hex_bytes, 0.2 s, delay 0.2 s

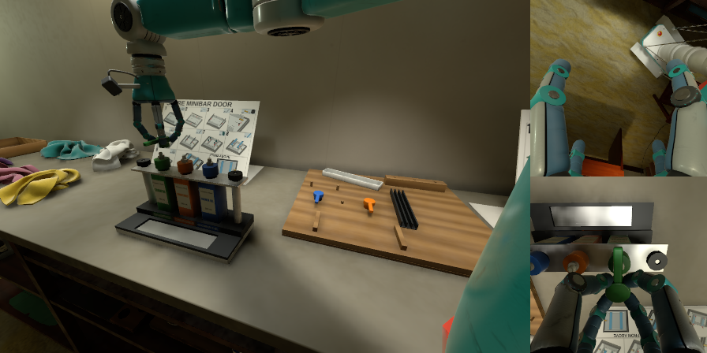R -230 104 464, 0 100 0, -42 0 91, 21, tips 0 -17 122, 16 0 123, 0 17 123, -18 0 122. L -403 -108 -118, 0 100 0, 70 0 71, 126, tips 0 73 123, 73 0 123, 0 -73 123, -73 0 123. Base. Head -46 23. Camera 1110, 0 39 92, 100 0 0

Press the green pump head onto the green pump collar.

8367E980F800800800F42800800800800800800800800800800800800800800800800800800000800800800800800800800800800800800800800800800800800
